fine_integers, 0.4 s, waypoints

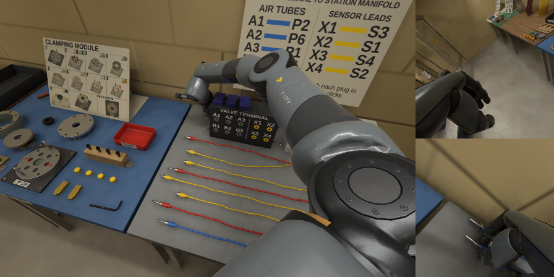R 672 -451 17, -10 -9 -99, 49 -87 3, 9, tips 17 36 122, 25 61 124, 6 61 124, -13 42 57. L 247 526 509, 0 1 -100, -68 -73 -1, 22, tips 16 -28 124, 25 -66 124, 6 -66 124, -13 -40 66. Base. Head -35 48. Camera 115 -44 616, 55 -38 -74, -57 -82 0
67210,-45105,1654,29755,7845,-1792,877,1744,3601,12238,2483,6142,12380,560,6112,12375,-1343,4166,5725,24746,52558,50872,-29102,11512,15,2190,1634,-2773,12358,2526,-6610,12443,560,-6617,12449,-1311,-4021,6631,0,0,0,-6099,8388

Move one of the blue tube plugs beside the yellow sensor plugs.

68693,-43790,1921,29829,7990,-1493,0,1747,4205,12032,2495,5962,12362,560,5746,12259,-1329,4172,5707,24802,52368,50930,-29017,11703,-6,2215,1640,-2751,12361,2483,-6633,12446,560,-6593,12457,-1312,-3989,6554,-7,0,-21,-6067,8423
